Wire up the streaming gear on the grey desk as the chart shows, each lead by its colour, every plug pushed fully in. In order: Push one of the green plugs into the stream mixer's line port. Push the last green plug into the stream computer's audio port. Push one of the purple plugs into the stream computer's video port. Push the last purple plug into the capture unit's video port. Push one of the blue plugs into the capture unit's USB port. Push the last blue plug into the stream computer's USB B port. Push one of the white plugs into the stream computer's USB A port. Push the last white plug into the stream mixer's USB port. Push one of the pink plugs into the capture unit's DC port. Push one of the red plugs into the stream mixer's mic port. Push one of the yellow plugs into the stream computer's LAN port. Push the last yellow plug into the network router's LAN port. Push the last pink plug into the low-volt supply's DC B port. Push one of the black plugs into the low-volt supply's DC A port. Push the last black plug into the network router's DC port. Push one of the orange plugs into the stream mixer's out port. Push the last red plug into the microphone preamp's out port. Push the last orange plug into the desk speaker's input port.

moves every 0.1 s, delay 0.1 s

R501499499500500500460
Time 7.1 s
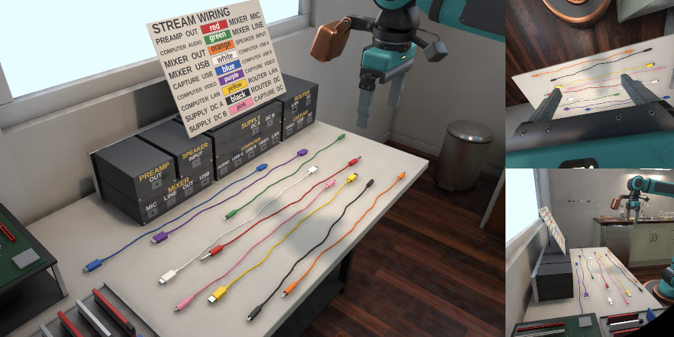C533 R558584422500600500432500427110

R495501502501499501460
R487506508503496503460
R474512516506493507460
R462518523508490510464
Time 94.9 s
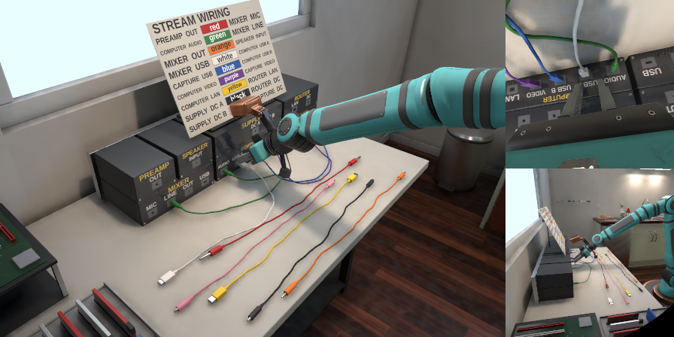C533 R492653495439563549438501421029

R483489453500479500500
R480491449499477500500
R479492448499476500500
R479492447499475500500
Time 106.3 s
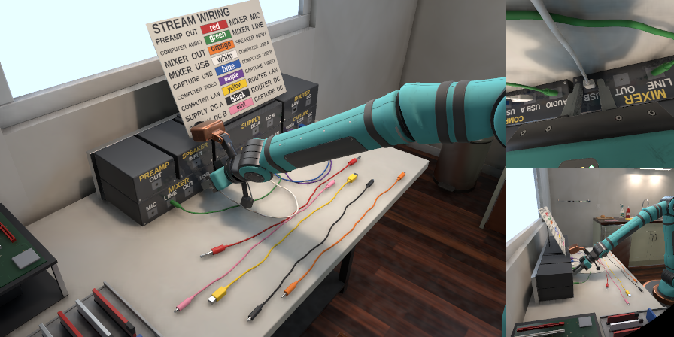C533 R468662476443564552433500426029

R507481495
R515472492500503500500
R524468491499508499500
R533471493497514497497
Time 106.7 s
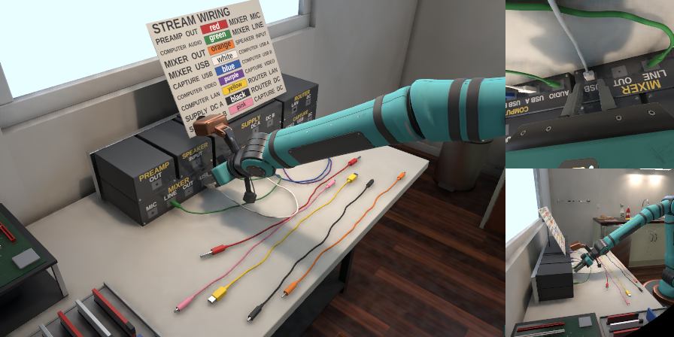C533 R472655474445564553431500428029

R540475495496519496500
R544480497495522496500
R546482498495523496500
R546483499495524496500
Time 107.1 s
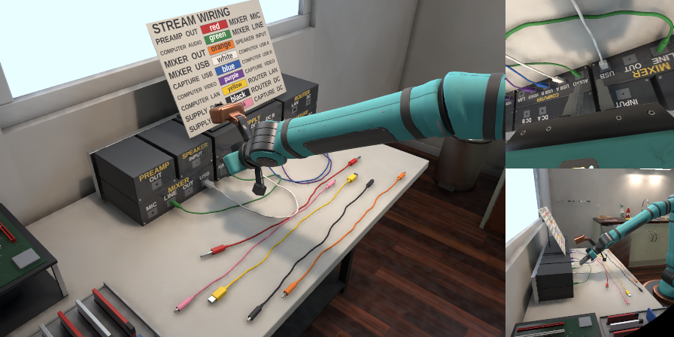C533 R486647473461569560416499446026

R546484499495524497500
R546485498495525497500
R546487499496525498500
R546490499497525498500
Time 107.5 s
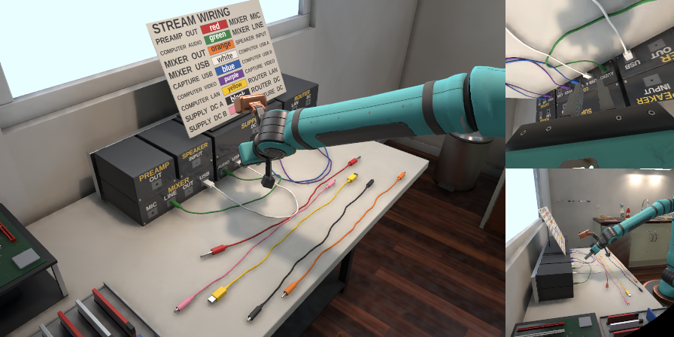C533 R502643473480574565404499472026

R545493500498525499500
R545496500499525499500
R544498501500525499500
R543500502501525499500
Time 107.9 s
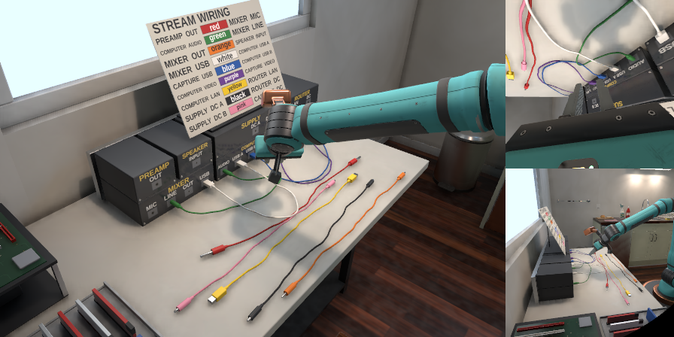C533 R517641473499575566400499500026

R542503503502525499500
R541505504503524498500
R540508504504524498500
R539510504505524497500
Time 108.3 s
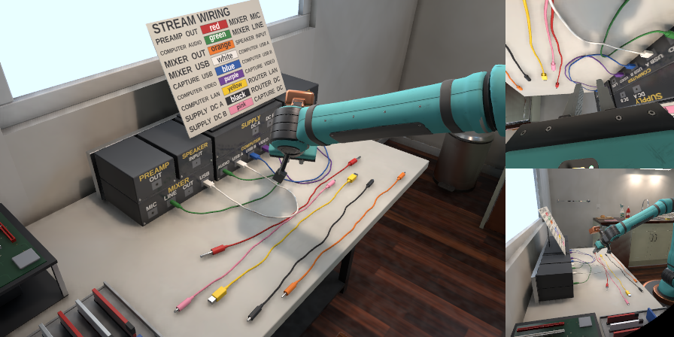C533 R530642475519573566404500528026

R538512504506524497500
R537512504506524497500
R536512504505524496500
R535512505504522496500
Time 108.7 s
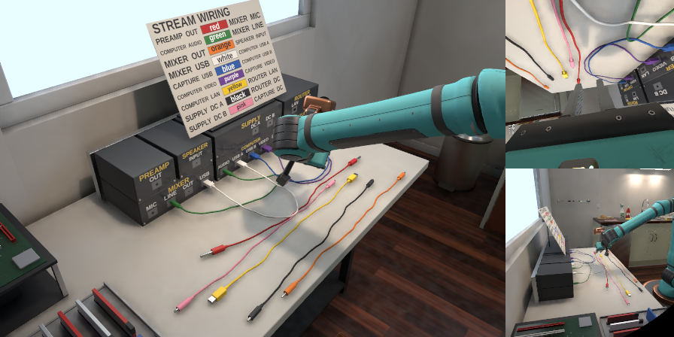C533 R543647476538568562415499553026

R532513507504519496500
R526512508503513497500
R519510508502508498500
R512507507
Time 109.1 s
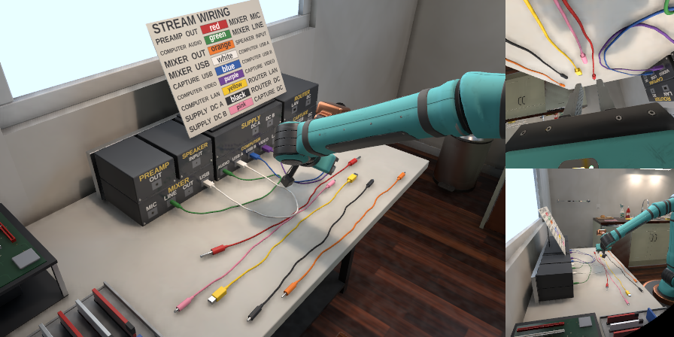C533 R552651479551564557426500567026

R507504505
R504502503
hold
hold
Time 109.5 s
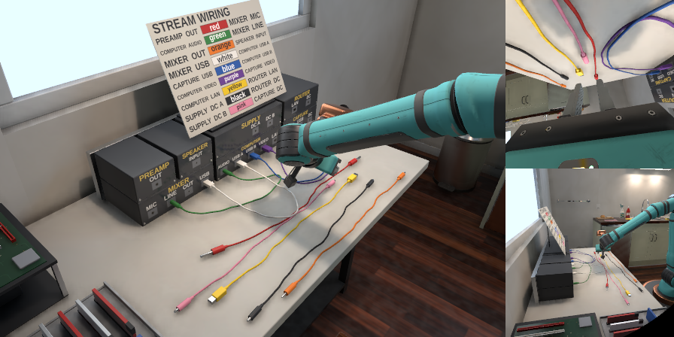C533 R554652481552564556427500568026

hold
R503510502
R505521504500499500500
R506530505
R505532505500499500500
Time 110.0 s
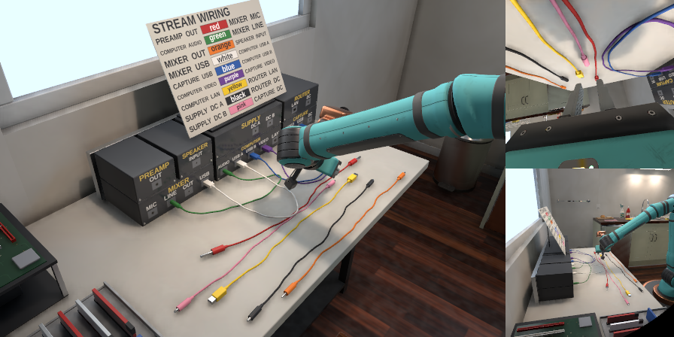C533 R554657482552564557426500568026

R503527503
R502519501
R501511500
R501506499
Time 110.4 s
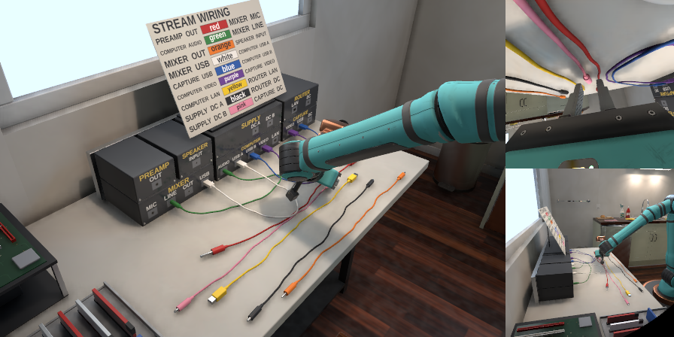C533 R555665483552564557426500567026

hold
hold
hold
R500501499499500500474
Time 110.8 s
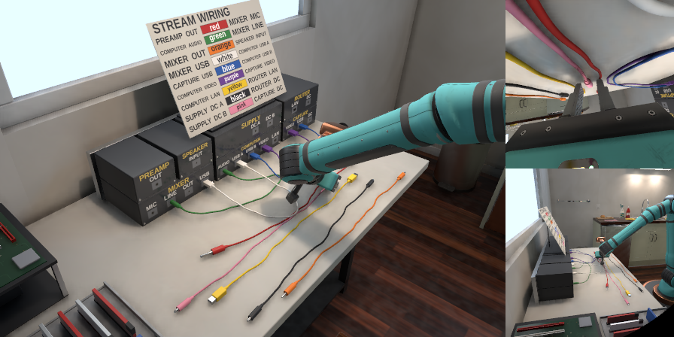C533 R555666483552564557426500567026

hold
hold
hold
hold
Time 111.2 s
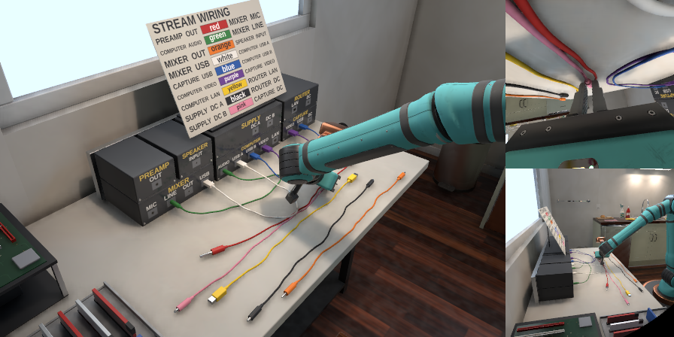C533 R555666483551564557426500567010

hold
R501488500499497500500
R502476502499494500500
R503467512498489502500
R504468522496485504500
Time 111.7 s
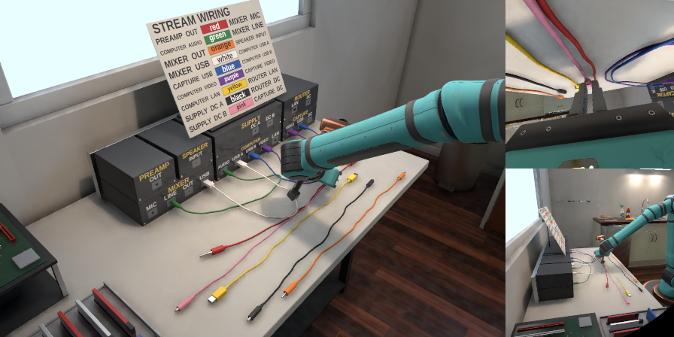C533 R556661484548565559422501563010

R504474533494481505500
R505479540492479505500
R505482544492478505500
R505484546491477505500
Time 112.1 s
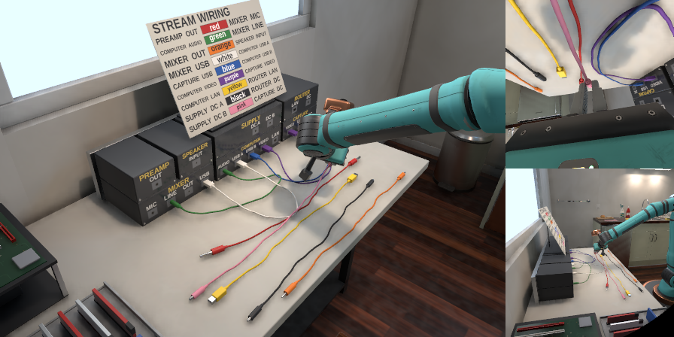C533 R557654496530573561410501543010

R505485546491477505500
R506486547492477504500
R506488548494477503500
R506490549495476502500
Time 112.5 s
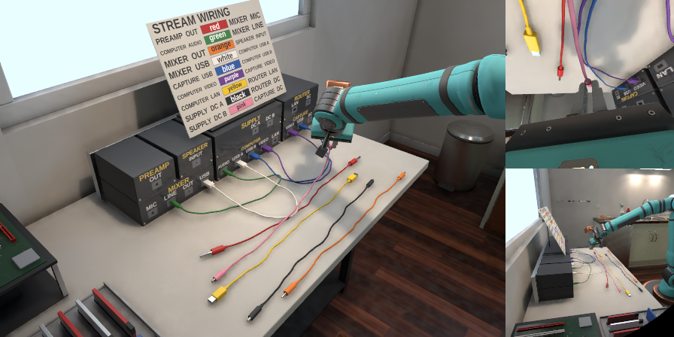C533 R558649512511580559402501518010

R505493549498475501500
R505495549500475501500
R505499549503476501500
R505501548505476501500
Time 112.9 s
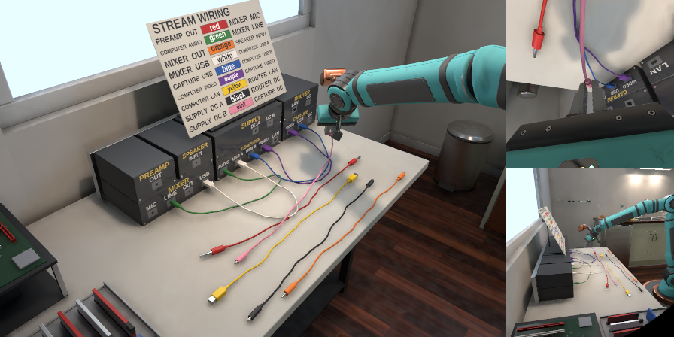C533 R560648529494582557401500489010

R505504545506477501500
R505505542508478502500
R505506537508481503500
R504505533508483504500
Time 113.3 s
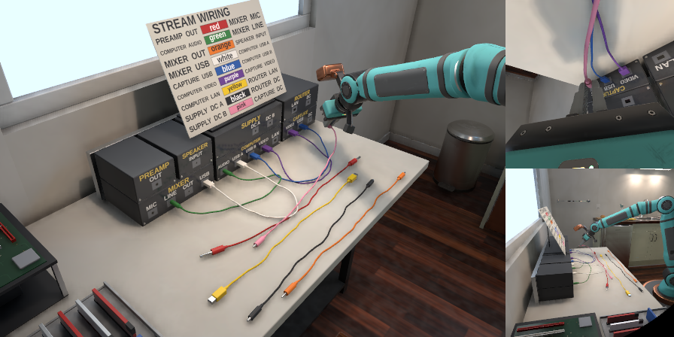C533 R561650544477577559407500464010

R504506530508484504500
R504505528508485504500
R504506528507486504500
R504505528507486504500
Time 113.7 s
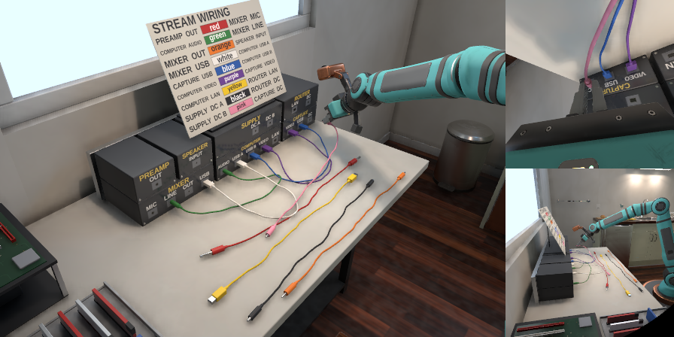C533 R562653554463571560415500448010

R501508529507484504500
R499511530506483504500
R492516527505483504500
R488518523503485503500
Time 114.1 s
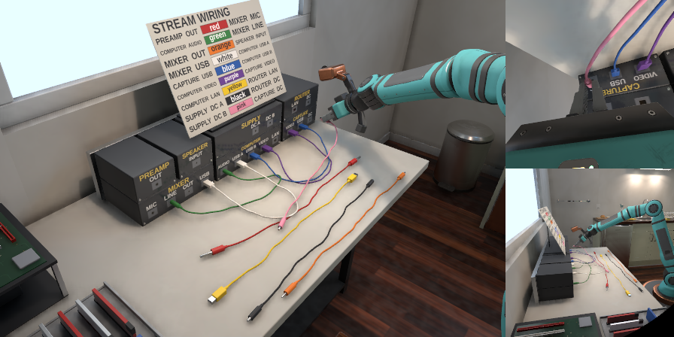C533 R562657564449565556426500433010

R486515516502489502500
R488509511
R491503506500497500500
R494500503
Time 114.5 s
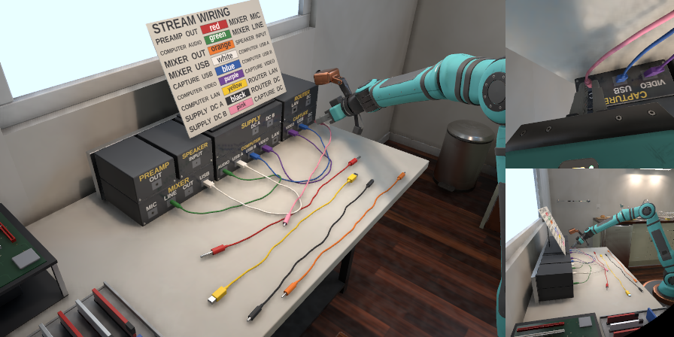C533 R558661569443563552433500426010

R497499501
hold
hold
hold
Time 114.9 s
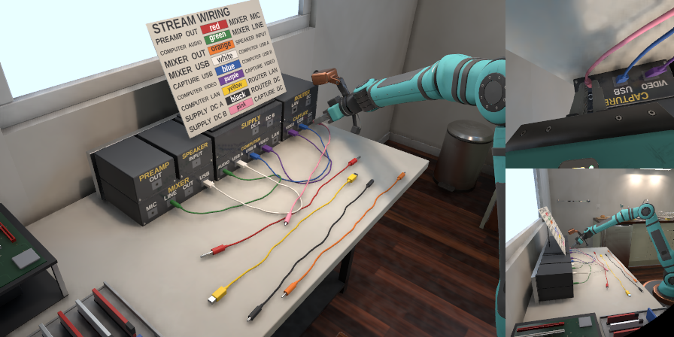C533 R557662570443564551433500426010

hold
hold
R499498498
hold
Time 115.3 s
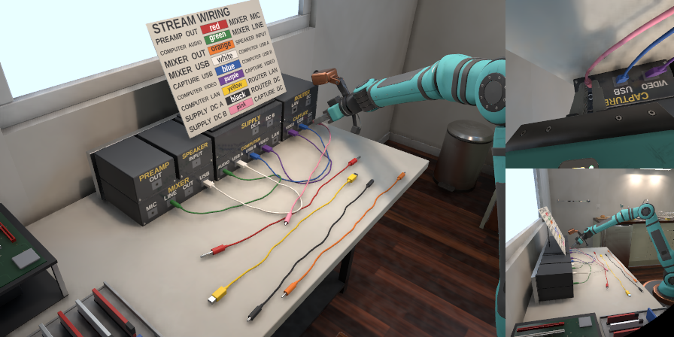C533 R557662570443564551433500426010

hold
hold
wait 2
R499498500
R499497500501500501500
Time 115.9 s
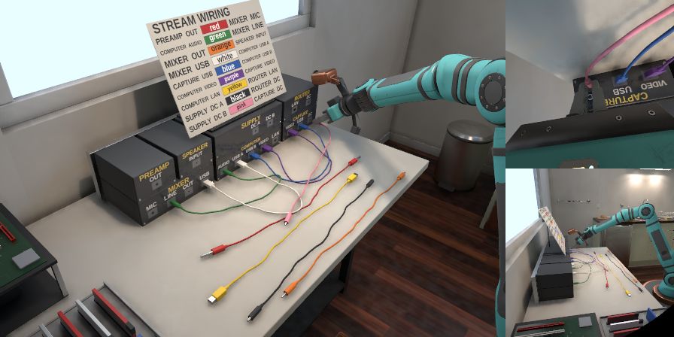C533 R557662570443564551433500426010

R498497501
R498498501
R496498502
R495498503
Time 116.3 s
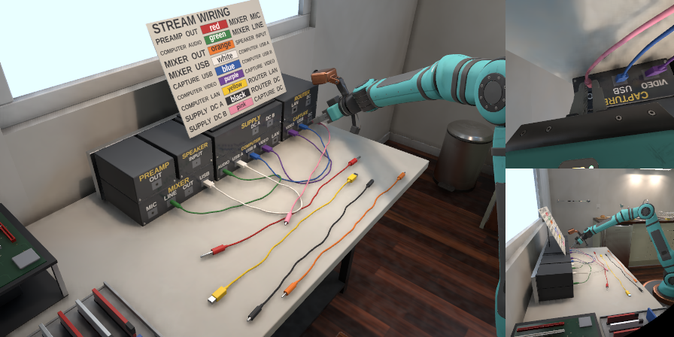C533 R556661570442563552433500426010

R494498504
R493498505
R492498506
R492498506
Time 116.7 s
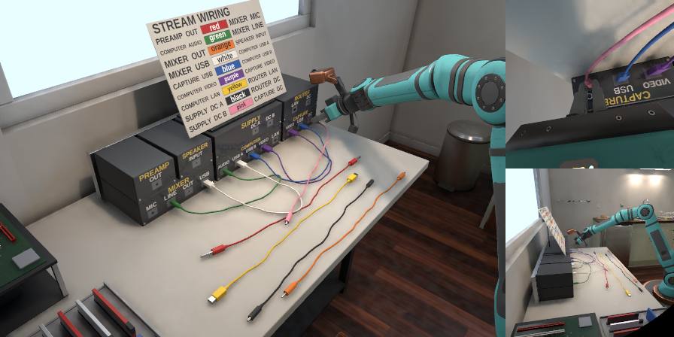C533 R555661572443564551433500426010

R493498506
hold
R498498501
R501498499
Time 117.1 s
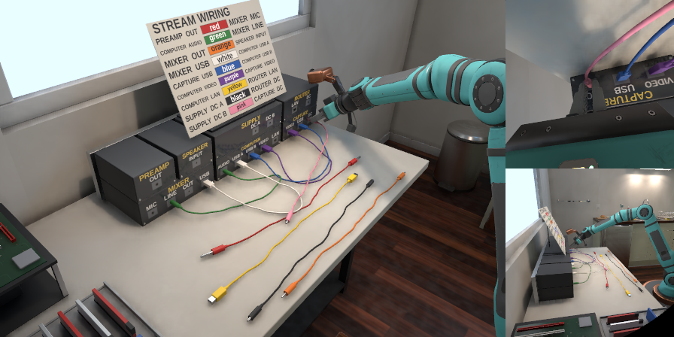C533 R554661572443564551433500425010

R501498498
hold
hold
hold
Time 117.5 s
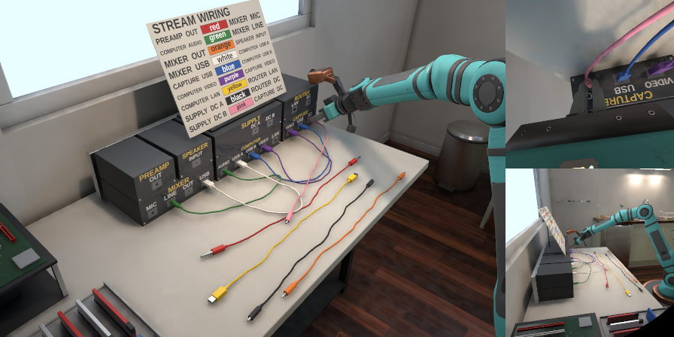C533 R554661572442563552433500426010

R500498498500499501512
hold
hold
R500498499500500500500
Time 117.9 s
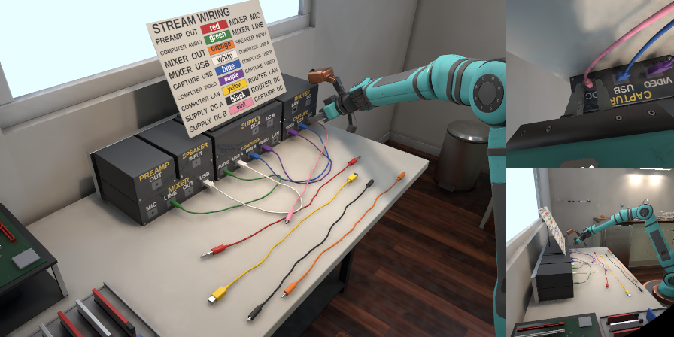C533 R554661572442563551434499425022

R501496499
R504487496
R508477491500501500500
R511469483499505499500
R513468475498510498507
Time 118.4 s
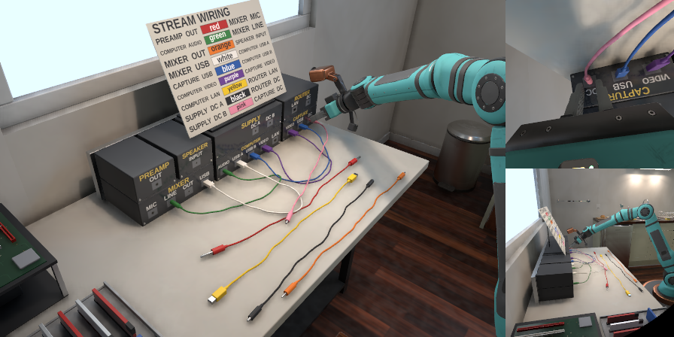C533 R556657571442563552433499426022

R513472469497516497500
R513479466496519496500
R512484467496520496500
R511486469496520496500
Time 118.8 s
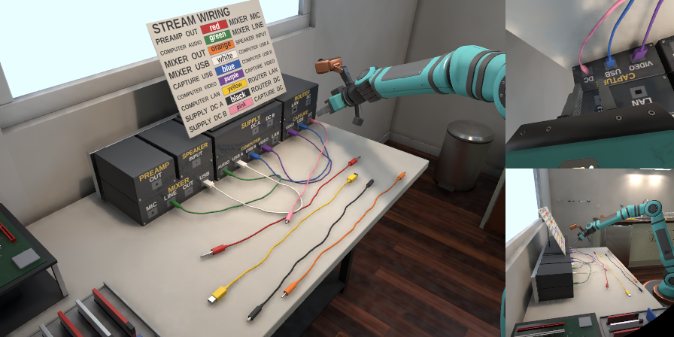C533 R560649561454567558421499439029

R510486471496519497500
R510486472496518497500
R509487472496517498500
R510489471496518498500
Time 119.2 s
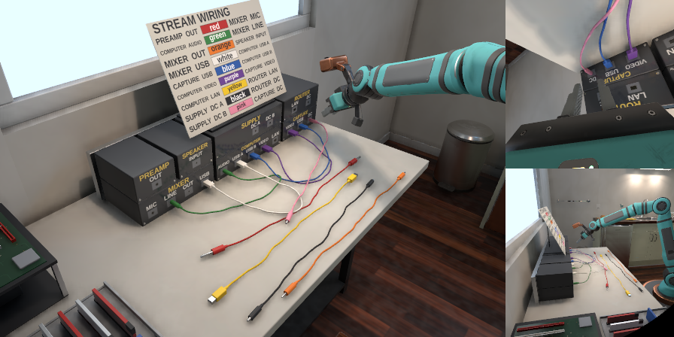C533 R563645551470571563409500458029

R510490470496519499500
R510490469497521499500
R510491468498522499500
R509493466498523499500
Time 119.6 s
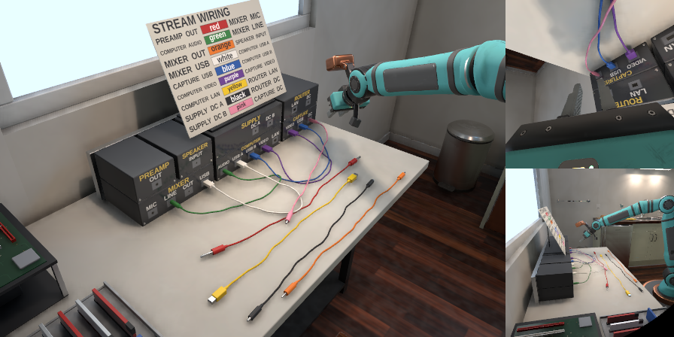C533 R567642541485574565402499479029

R509495466499524499500
R508499466500525499500
R508501467502525499500
R506504467503525499500
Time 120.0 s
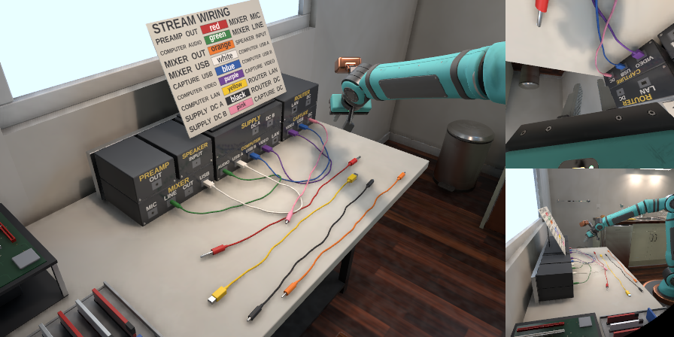C533 R570641530504575566400500506029

R505506468504525499500
R504508469504524498500
R503510469505524498500
R502511469505524497500
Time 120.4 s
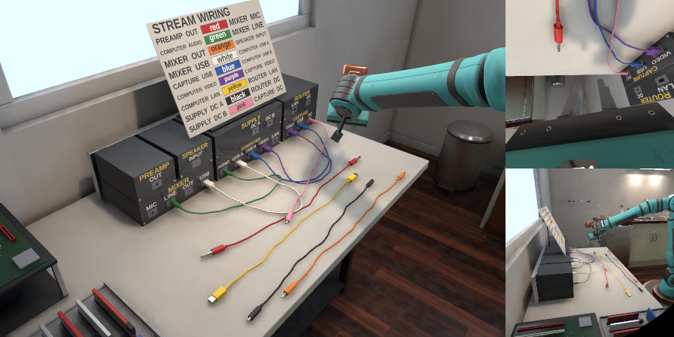C533 R572643520524572566406500534029

R502512470505524497500
R502512472505523496500
R504512477504520497500
R507513484503517497500
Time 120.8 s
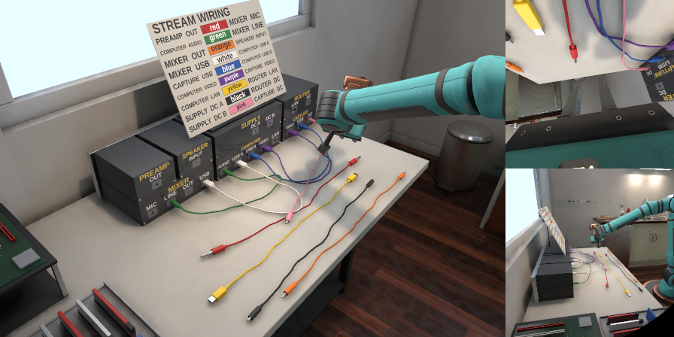C533 R572647510543566561419499558029

R508511492501511498500
R508510499
R507506502
R505503503500501500500
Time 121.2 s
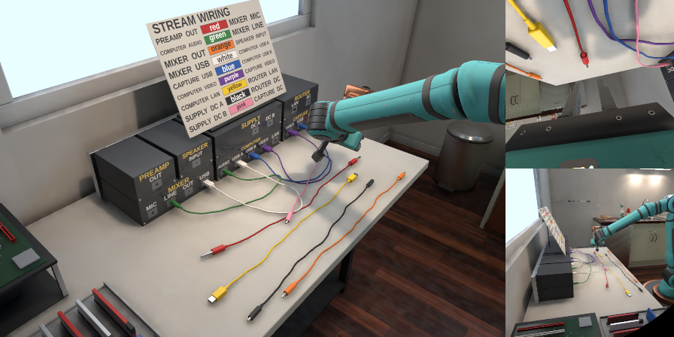C533 R575651508552564557426500567029

hold
hold
R500499499
hold
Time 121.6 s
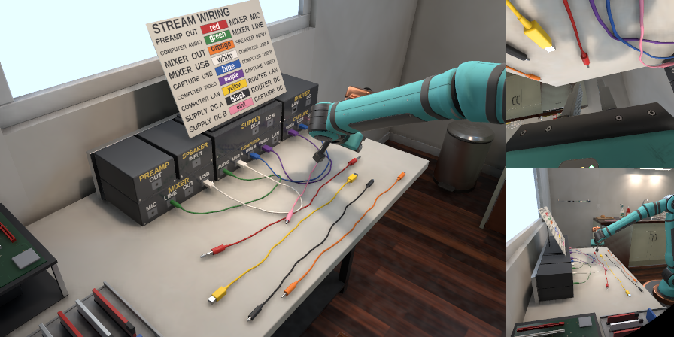C533 R576652509552564556427500568029

hold
R502510502500501500500
R505521504
R506531506500502500500
R505532504
R503526502
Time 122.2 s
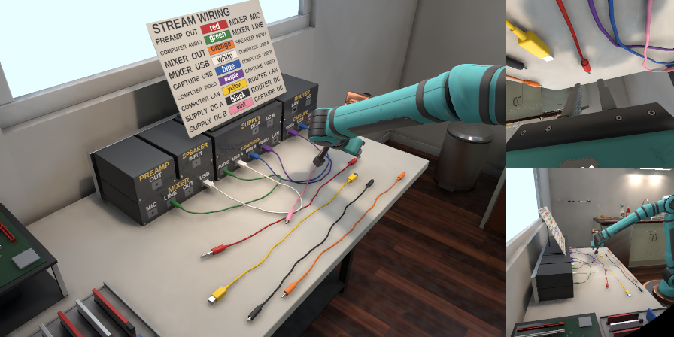C533 R577660511553564556428500569029

R501519500
R501510500
R501505499
R501502499
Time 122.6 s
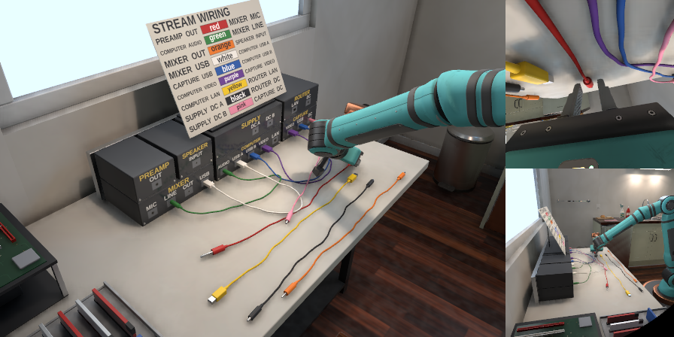C533 R577666511553564555428500569029

hold
hold
R500499499500500500471
hold
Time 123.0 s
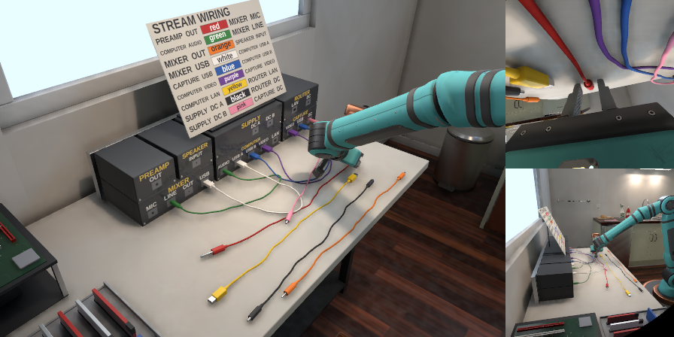C533 R578667511553564555428500569029

hold
hold
hold
hold
R499487499500498500500
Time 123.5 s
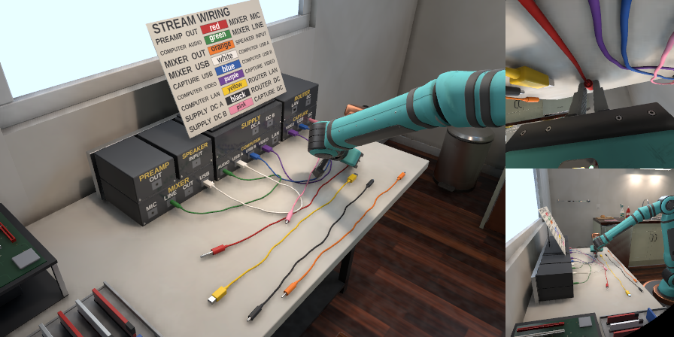C533 R577667511553564555428500569013

R496476497500495500500
R487468491500491500500
R475469483500487500500
R460476475500484500500
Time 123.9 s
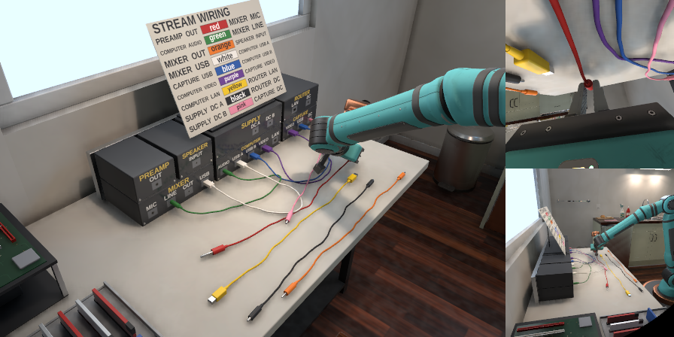C533 R575660510549564558424500565013

R449483468500482500500
R443488464500481500500
R441489462500480500500
R441489462500480501500
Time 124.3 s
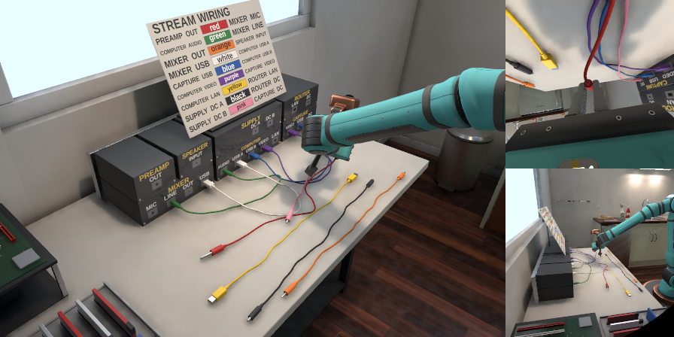C533 R558654499537564567412501547013

R441489462500480501500
R441491462500480501500
R440492462500480500500
R439493461500480500500
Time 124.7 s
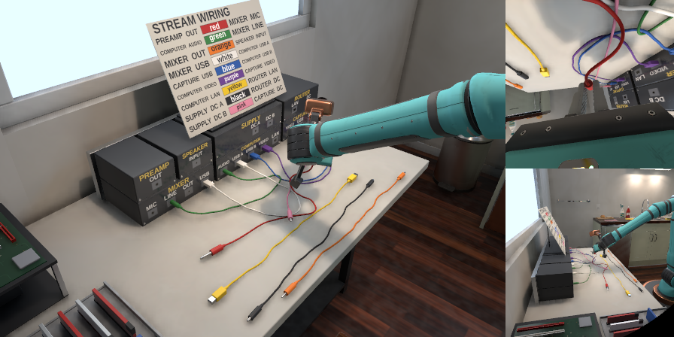C533 R538651487521564574403501526013

R439494461499480501500
R439496461499480501500
R439497462499480501500
R439499462500480501500
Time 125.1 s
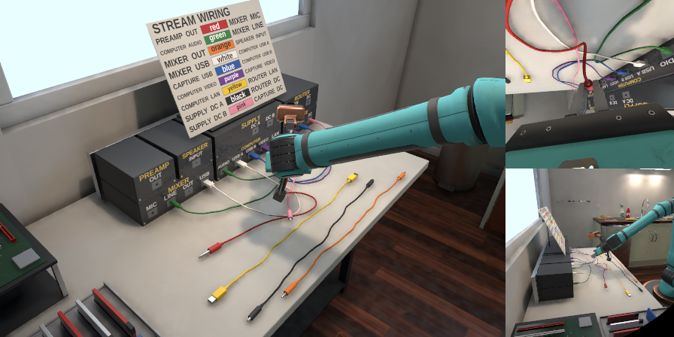C533 R518649473503564577400501503013

R439501461500480501500
R439502461500479501500
R439504461500479500500
R439505461500479500500
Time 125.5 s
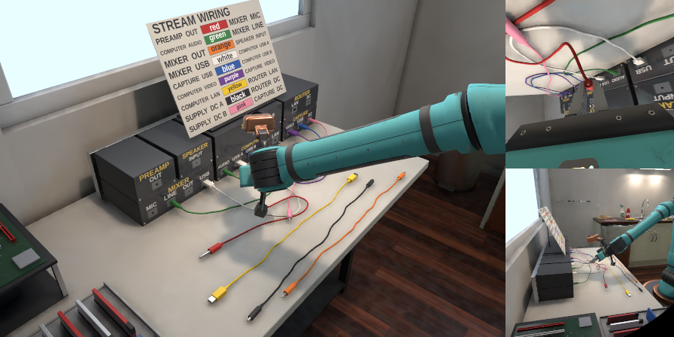C533 R497650460486564576402501480013

R439506461500480501500
R439507461500480501500
R439507461499480501500
R440507460499479501500
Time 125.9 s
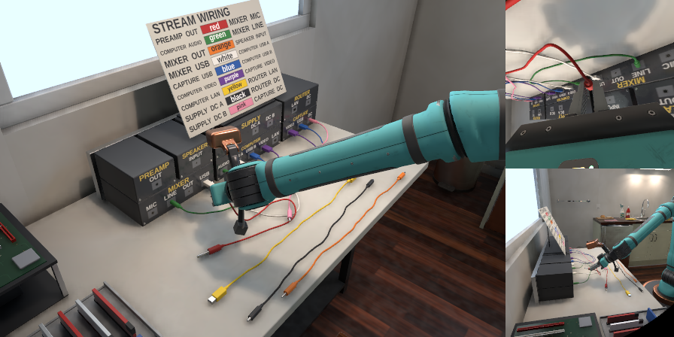C533 R477652447469563571409502458013

R441508462500480501500
R444510467500480501500
R449514476500480501500
R460518490499482501500
